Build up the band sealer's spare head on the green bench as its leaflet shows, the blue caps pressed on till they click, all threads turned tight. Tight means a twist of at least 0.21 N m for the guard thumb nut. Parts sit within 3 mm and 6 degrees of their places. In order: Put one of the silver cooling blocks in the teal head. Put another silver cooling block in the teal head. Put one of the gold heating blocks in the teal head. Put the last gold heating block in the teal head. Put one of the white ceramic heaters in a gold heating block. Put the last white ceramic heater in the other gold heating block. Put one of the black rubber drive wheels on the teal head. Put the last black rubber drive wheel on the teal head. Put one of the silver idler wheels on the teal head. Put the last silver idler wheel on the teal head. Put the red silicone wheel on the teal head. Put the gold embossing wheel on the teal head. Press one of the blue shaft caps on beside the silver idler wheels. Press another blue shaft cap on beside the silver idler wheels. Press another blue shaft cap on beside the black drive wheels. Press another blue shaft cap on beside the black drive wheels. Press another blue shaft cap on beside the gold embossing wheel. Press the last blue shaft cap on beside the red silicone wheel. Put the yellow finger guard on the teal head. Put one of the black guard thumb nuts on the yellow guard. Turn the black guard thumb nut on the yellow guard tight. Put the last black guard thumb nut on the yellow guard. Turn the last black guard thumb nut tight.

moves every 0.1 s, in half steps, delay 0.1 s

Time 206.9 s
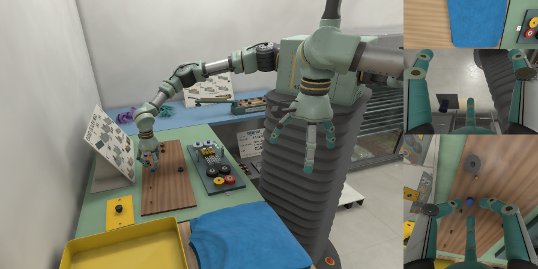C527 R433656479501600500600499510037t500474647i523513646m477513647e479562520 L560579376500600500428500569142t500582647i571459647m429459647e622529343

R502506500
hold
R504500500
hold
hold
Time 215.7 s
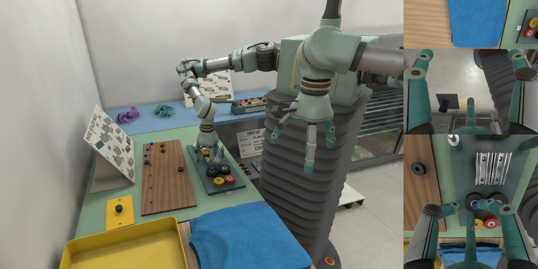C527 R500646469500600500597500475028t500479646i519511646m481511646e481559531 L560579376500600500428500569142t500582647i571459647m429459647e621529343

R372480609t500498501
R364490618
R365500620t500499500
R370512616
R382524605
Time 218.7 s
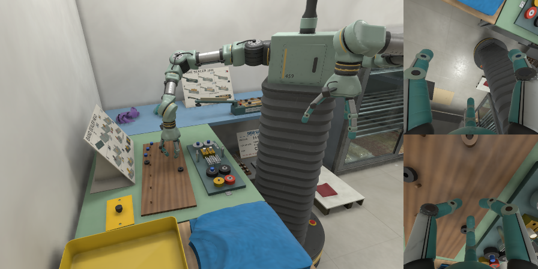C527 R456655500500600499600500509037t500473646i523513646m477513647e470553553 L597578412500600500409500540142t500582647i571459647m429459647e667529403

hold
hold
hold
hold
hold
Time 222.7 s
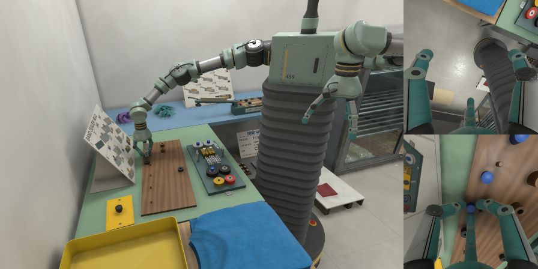C527 R417662513500600500600500492022t500481646i517509647m483509647e471564540 L597579412500600500409500540142t500582647i571459647m429459647e666529402

Rt500505500i496498500m505498500
Ri496498500m505498500
Rt500500499i499499499m502499499
Rt500504497i494496496m506496496
Rt500508496i489494494m511493493
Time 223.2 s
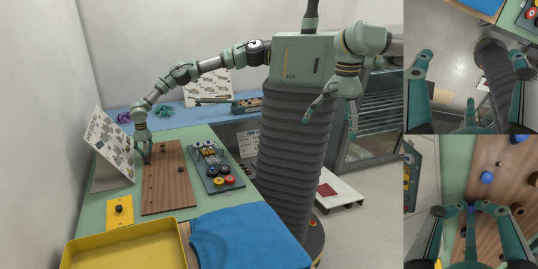C527 R417662513499600500600501492015t500485647i514508647m487508648e471564540 L597579412500600500409500540142t500582647i571459647m429459647e666529402

Rt500511495i486493492m514492492
hold
hold
R506482502
R512466497i487493493
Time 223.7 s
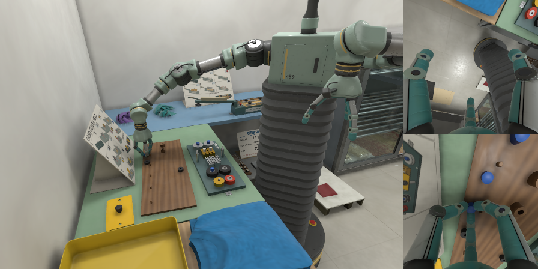C527 R417662513499600500600501492013t500486646i513507646m488507646e471565540 L597579412500600500409500540142t500582647i571459647m429459647e666529402

R533448488
R561438477500498500500
R586438467
R604446458500496500500
R614456456500494500500
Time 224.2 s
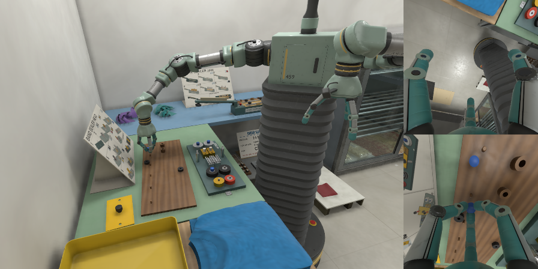C527 R424653510499600500600501493013t500486646i513507646m488507646e470556549 L597579412500600500409500540142t500582647i571459647m429459647e666529402

R617464451500492498500
R619472451500490498500
R619476449500490498500
R621480451500490500500e498494494
R621482451500490500500e495494480
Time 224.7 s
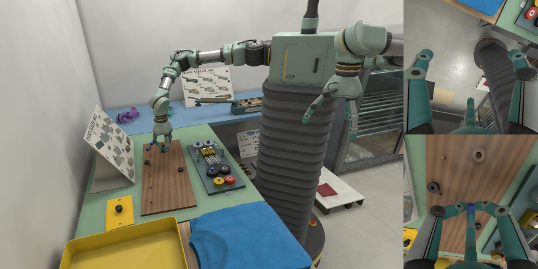C527 R449647500500600500600501499012t500486646i513507646m488507646e471551556 L597579412500600500409500540142t500582647i571459647m429459647e666529402

R621484451500488500500
R621488451500488498500
R623490451500488498500
R623492451500490498500
R621494451500490500500
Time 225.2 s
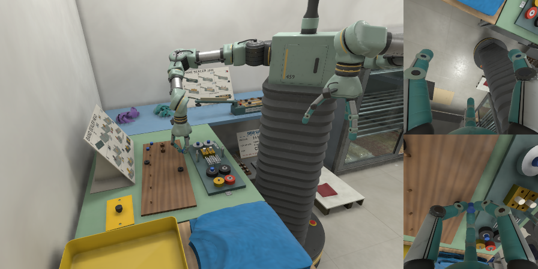C527 R473645490499600500600501506012t500486646i513507646m488507646e470551552 L597579412500600500409500540142t500582647i571459647m429459647e666529402

R621496451500490500500
R621498451498490500500
R621500451498490498500e501522408
R621504451500490498500
R619506451500490498500
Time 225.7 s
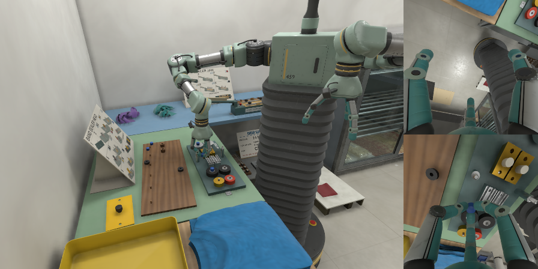C527 R496645480500600500599500513012t500486646i513507646m488507646e469554539 L597579412500600500409500540142t500582647i571459647m429459647e666529402

R616512453500492500500
R604516458500492500500
R580518469
R553518481
R530516492
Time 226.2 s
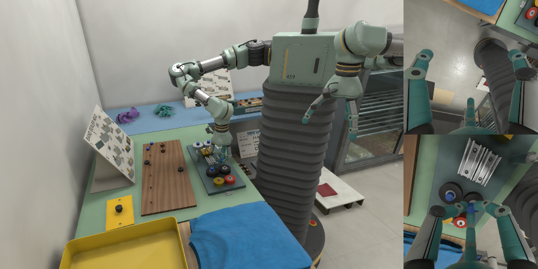C527 R515647472500600500598500518012t500486646i513507646m488507646e472561519 L597579412500600500409500540142t500582647i571459647m429459647e666529402

R514514497
R506510500m512492493
R502508500
hold
hold
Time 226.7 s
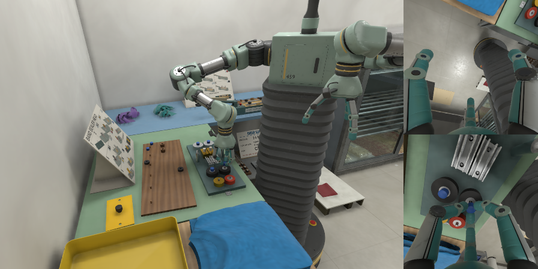C527 R519651470500600500598500519012t500486646i513507646m488506646e473564516 L597579412500600500409500540142t500582647i571459647m429459647e666529402

R502498502
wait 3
Ri488492493
R500498502
hold
hold
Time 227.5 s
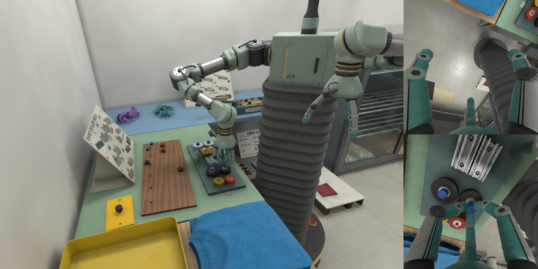C527 R519651470500600500598500519012t500486646i513507646m488506646e473564516 L597579412500600500409500540142t500582647i571459647m429459647e666529402

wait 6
R502498500
R502502500
R502504498
R502506500
R502508500
R502508502
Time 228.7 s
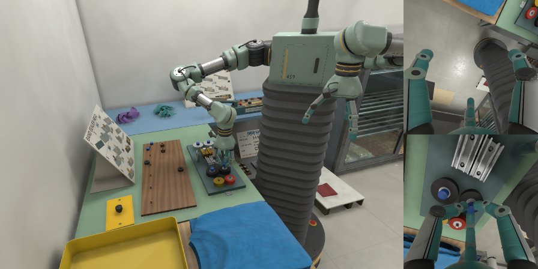C527 R518652470500600500598500519012t500486646i513507646m488506646e473564516 L597579412500600500409500540142t500582647i571459647m429459647e666529402

R502508502
R502508502
R502508500
R502506500
hold
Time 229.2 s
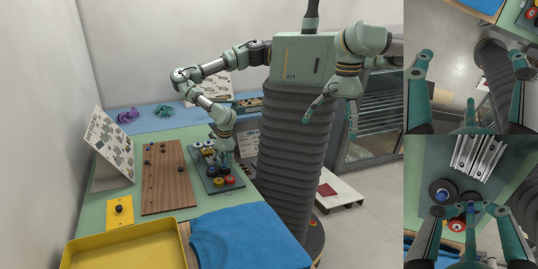C527 R518654470500600500598500519012t500486646i513507646m488506646e474566515 L597579412500600500409500540142t500582647i571459647m429459647e666529402

hold
hold
R502500502t500515492i482489488m518490488
R502504502t500520488i475485482m525486482e502498492
R502508502t500521488
R502512502
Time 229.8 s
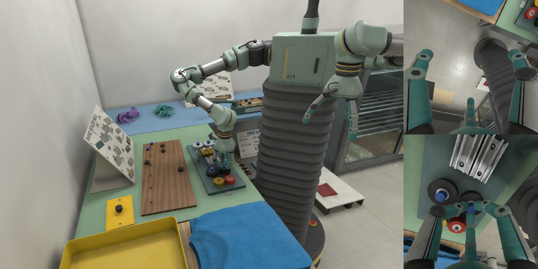C527 R518655470500600500598500519012t500486645i513507645m489506645e474566515 L597579412500600500409500540142t500582647i571459647m429459647e666529402

R502514502
hold
hold
hold
R502502502t500511494i485491492m514492492
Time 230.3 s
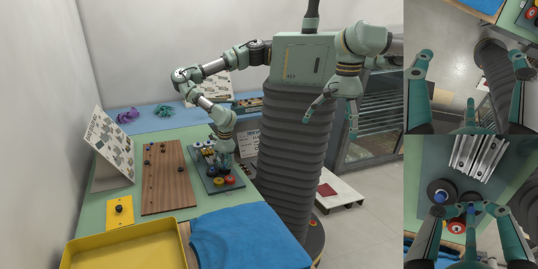C527 R518655470500600500598500518011t500487645i513507645m489507645e474566515 L597578412500600500409500540142t500582647i571459647m429459647e666529402

R502494500t500501500i498499500m502499500
R502482500t500499500i501501500m499501500
R498468502t500498500i502501500m498501500
R488450509t500497499i502501499m497502499
R473436520498504502500t500493500i505503499m493504500
R440440541498508500500t500490501i507505500m491505501
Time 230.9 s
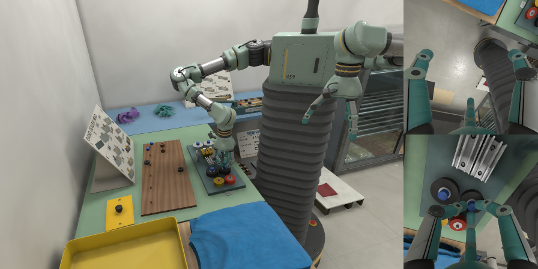C527 R518652470500600500598500519016t500484645i516508646m487508645e473564516 L597579412500600500409500540142t500582647i571459647m429459647e666529402

R407452561500516500500m492504501
R376466577500524500500t500495501i504503501m494503501
R359476586500530500500
R349484591500534500500t500499500
R347490593500536500500t500499500
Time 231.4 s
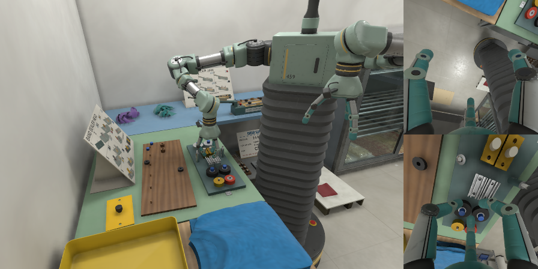C527 R499643481500600500600500507036t500474647i523513646m477513646e469555538 L597579412500600500409500540142t500582647i571459647m429459647e666529402

R347492593500538500500
R349494593500538502500
R347496593500538502500
R347498593500538502500
R347500593500538502500
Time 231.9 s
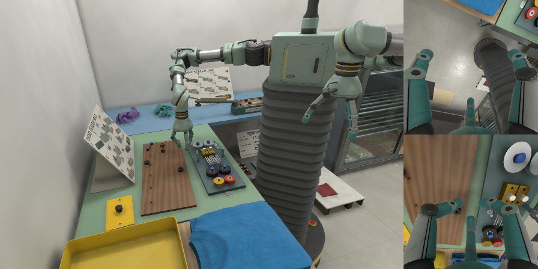C527 R468642499500600500598500482037t500473647i523513646m477513647e472549561 L597579412500600500409500540142t500582647i571459647m429459647e666529402

R347502593500538502500
R347504593500538502500
R349508593500538502500
R355518588500538502500
R368528582500536502500e483524441
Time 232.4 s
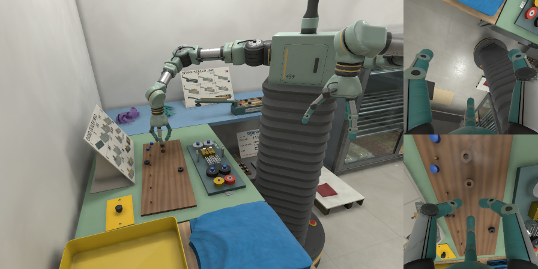C527 R437643517500600500590500457037t500473647i523513646m477513647e473548566 L597579412500600500409500540142t500582647i571459647m429459647e666529402

R397544564500532502500e482540427
R424552544500526504500e486546425
R457552526500520504500
R481544513
R494530506
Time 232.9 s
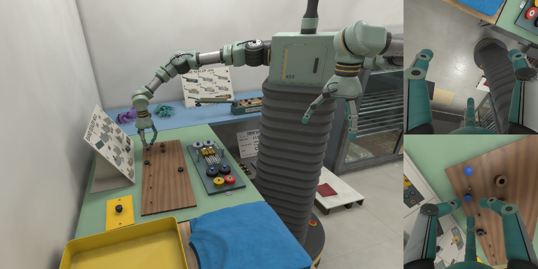C527 R417652529501600500579500439037t500473647i523513646m477513647e471555554 L597579412500600500409500540142t500582647i571459647m429459647e666529402

R502518502
R502510502
hold
R504502500
hold
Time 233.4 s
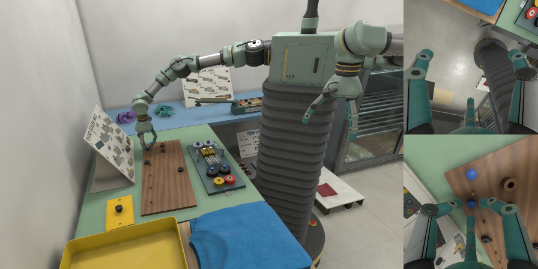C527 R416657529499600500578500437037t500473647i523513646m477513647e471558551 L597579412500600500409500540142t500582647i571459647m429459647e666529402

hold
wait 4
R504494502
hold
hold
hold
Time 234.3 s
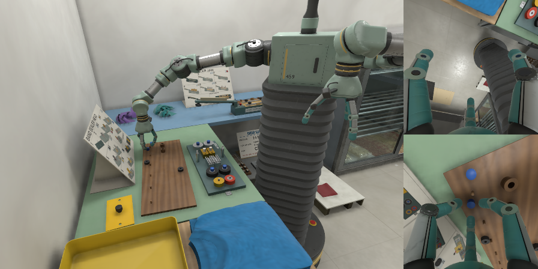C527 R416658529499600500578500437037t500473647i523513646m477513647e471558551 L597579412500600500409500540142t500582647i571459647m429459647e666529402

R506506500500502500500t500504500i497498500m504498500
R506516500500502498500t500505500i496498500
R506520500t500505500m504497500
R504518502t500505500i496498500m504497500
Rt500505500i496498500m504497500
R502504502t500505500i496498500m505498500
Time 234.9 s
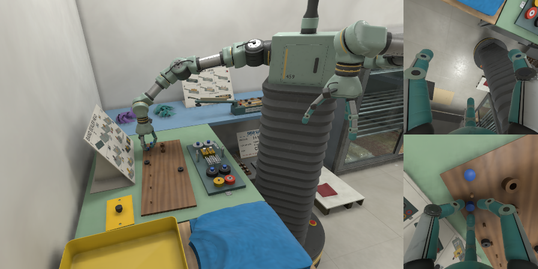C527 R417661529501600500577500436027t500479647i519511647m481511647e471561549 L597579412500600500409500540142t500582647i571459647m429459647e666529402

Rt500505500i496497500m505498500
Rt500505500i496497500m505498500
Rt500505500i496497500m505497500
Rt500501500i495498500m501499500
Rt500504498i495497497m505496497
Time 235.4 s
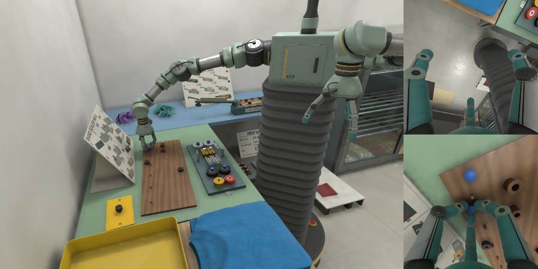C527 R416662529500600500577500437015t500485647i514508647m487508648e471562548 L597579412500600500409500540142t500582647i571459647m429459647e666529402

Rt500508496i490495494m510494494
Rt500512494i487492491m515491491
Rt500511494
Ri488493493m514492492
hold
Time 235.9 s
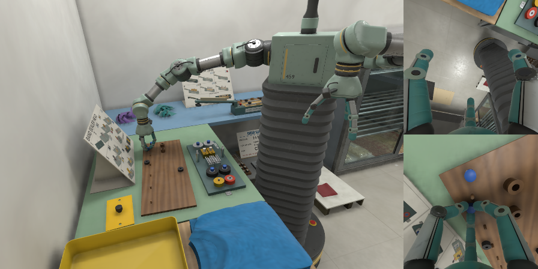C527 R416662529500600500577500436012t500486646i513507646m487507647e471562548 L597579412500600500409500540142t500582647i571459647m429459647e666529402

R506494500
R510484495
R517474489
R538466472
R561462450500498500500
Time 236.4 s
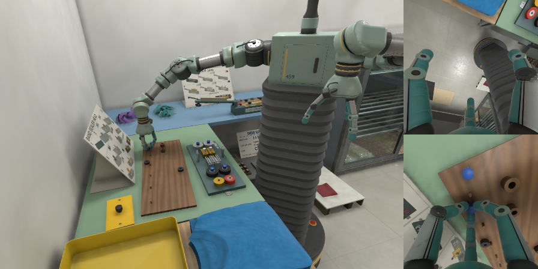C527 R418660528500600500577500436012t500486646i513507646m487507647e471560550 L597579412500600500409500540142t500582647i571459647m429459647e666529402

R580462433500496500500
R592466423500492500500
R598470418500488500500
R599472416498484500500
R599474416498480500500
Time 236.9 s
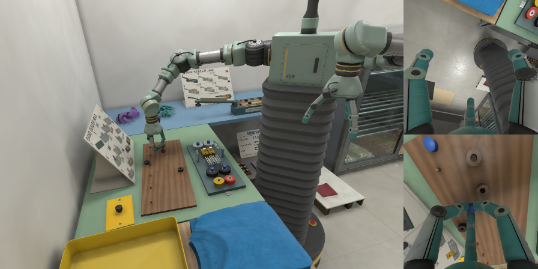C527 R433654515500600500580500440012t500487646i513507646m487508647e471552556 L597579412500600500409500540142t500582647i571459647m429459647e666529402

R599476416500478500500
R601478416500478500500
R601478414500478500500e492498460
R599480416500478500500e491498454
R599482416500478500500e491500444
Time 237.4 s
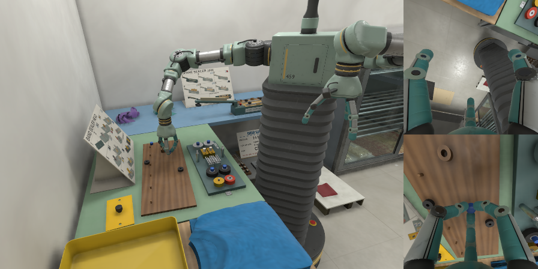C527 R453650498500600500588500452012t500487646i513507646m487508647e470551555 L597579412500600500409500540142t500582647i571459647m429459647e666529402

R599484416500478500500e493506438
R601484416500478498500e492504428
R601484416500478498500i487495494
R601486416500478498500
R601488416500478500500
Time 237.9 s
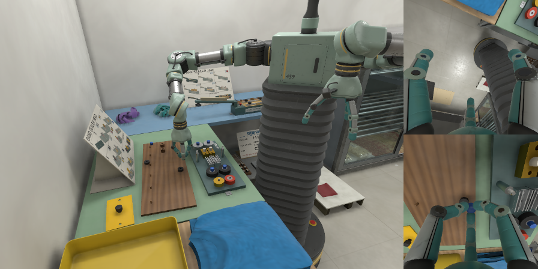C527 R470648482500600500594500465012t500487646i513506646m487508647e469551543 L597579412500600500409500540142t500582647i571459647m429459647e666529402

R601488416500476500500
R601490416500476500500
R601492416500478500500
R601496416500480500500
R600500418498480500500i487496493m514492491e528514384
